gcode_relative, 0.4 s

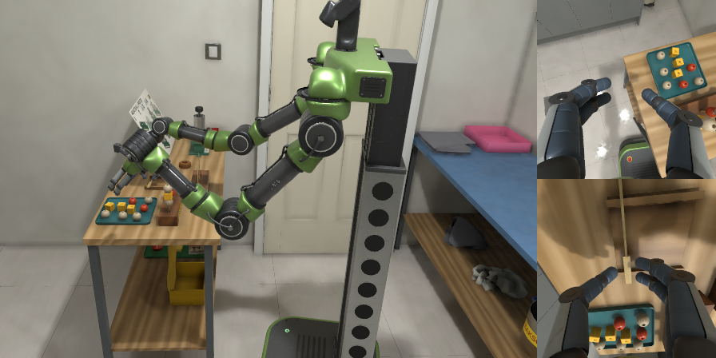R 792 -303 54, 0 0 -100, -99 -16 0, 24, tips 0 -21 146, 12 20 147, -12 20 146. L 704 147 230, 57 -10 -82, -17 -98 0, 42, tips 0 30 145, 12 -29 147, -12 -29 147. Base. Camera 78 1426 904, 11 -90 -42, -99 -14 4

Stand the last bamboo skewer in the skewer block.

T1 G91 G1 X-0.5 Y-1.1 Z-21.1 A0.0 B0.0 C-0.5 S24.0
T2 G91 G1 X0.0 Y0.0 Z0.0 A0.0 B0.0 C0.0 S42.3
